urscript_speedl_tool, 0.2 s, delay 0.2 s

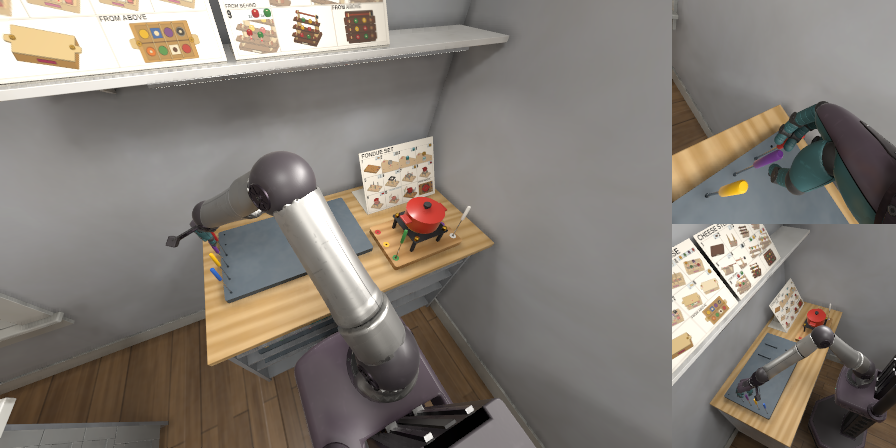R -436 626 466, -5 100 4, -78 -6 62, 25, tips 15 27 124, 24 67 125, 6 66 125, -10 40 66, -21 39 60. Base. Camera 832, 0 76 65, 100 0 0

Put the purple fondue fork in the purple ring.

speedl(in_tool([0.000, 0.000, 0.000, 0.00, 0.00, 0.00]), a=5)
rq_move(223)
set_thumb([0.000, 0.013, 0.000])
set_index([0.000, -0.017, 0.000])
set_middle([0.000, -0.016, 0.000])
set_ring([0.000, 0.000, 0.000])
set_little([0.000, 0.000, 0.000])
set_base([0.000, 0.000, 0.00])
